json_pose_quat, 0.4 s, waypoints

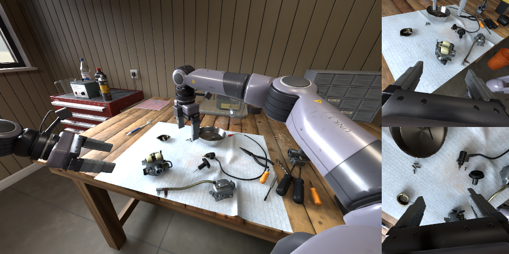R 575 -260 130, 5 -7 -100, -99 -11 -5, 92. L 545 21 130, 3 -82 -57, -100 -3 0, 94. Camera 139 -43 403, 78 -41 -47, -47 -88 0
{"right": {"position": [0.575, -0.260, 0.130], "rotation": [0.009, 0.745, -0.666, 0.044], "gripper": 0.092}, "left": {"position": [0.545, 0.021, 0.130], "rotation": [0.320, 0.637, -0.617, 0.332], "gripper": 0.094}}

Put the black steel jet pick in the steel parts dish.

{"right": {"position": [0.548, -0.146, 0.118], "rotation": [-0.084, 0.709, -0.695, -0.086]}, "left": {"position": [0.544, 0.021, 0.130], "rotation": [0.320, 0.637, -0.618, 0.333]}}
